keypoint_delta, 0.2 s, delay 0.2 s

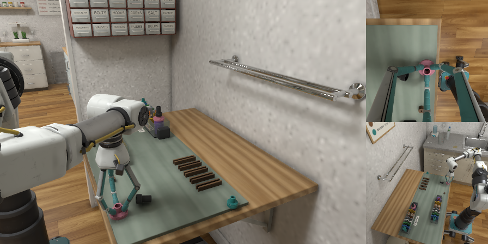R -182 515 627, 0 100 0, -100 0 6, 17, tips 0 -15 199, 12 8 200, -13 8 199. Base. Camera 1332, 0 38 93, 100 0 0

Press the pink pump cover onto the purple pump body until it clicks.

R493469529486499502515499500t500515495i479487491m521488492 B500500500
